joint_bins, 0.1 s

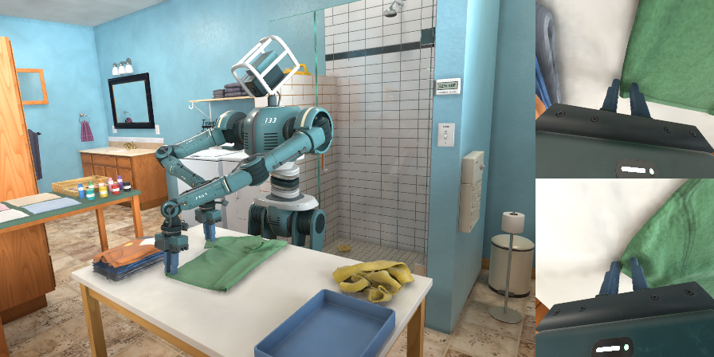R joints 68 44 -111 122 55 -70 87, 294 -152 855, 1 1 -100, -2 100 1, 20. L joints 69 -12 -99 31 75 -65 57, 574 -37 856, 16 3 -99, -15 99 0, 20. Torso joints 497. Base. Camera 1230 946 1382, -76 -62 -20, -63 78 -5

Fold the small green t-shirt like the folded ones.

128 127 128 128 128 128 129 40 128 128 128 128 128 128 127 39 128 128 128 128
